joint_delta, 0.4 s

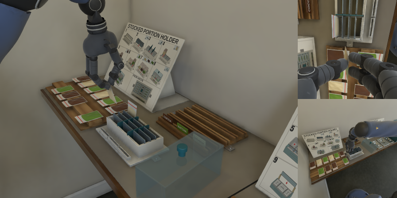R joints 145 23 -113 108 -69 40 -7, 668 -14 157, 15 7 -99, -99 -3 -15, 0, tips 0 -10 175, 15 11 177, -15 12 177. Torso joints 280. Base. Camera 343 -853 518, 45 78 -44, 86 -50 -1

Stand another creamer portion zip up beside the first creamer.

R504525437461464561390500t500505498i500497499m500497499 T499 B500500500
